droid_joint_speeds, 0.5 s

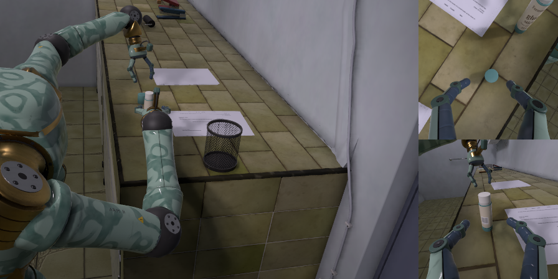R joints 64 -10 -69 92 48 -36 94, 331 313 72, 9 97 -21, 100 -9 0, 46, tips 0 -29 97, 0 28 97. L joints -38 90 64 66 107 -103 10, 332 511 74, 19 -36 -91, -87 -49 1, 45, tips 0 28 97, 0 -28 97. Torso joints 245. Camera 177 -639 527, 28 83 -48, 96 -25 11

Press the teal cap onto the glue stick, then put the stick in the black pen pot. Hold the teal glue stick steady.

[0.00, -0.05, -0.02, -0.09, 0.01, 0.04, -0.03, 0.44, 0.000, 0.000, 0.000, 0.000, 0.000, 0.000, -0.01, -0.01, -0.02, 0.02, 0.00, 0.03, 0.00, 0.45, 0.000, 0.000, 0.000, 0.000, 0.000, 0.000, 0.000]
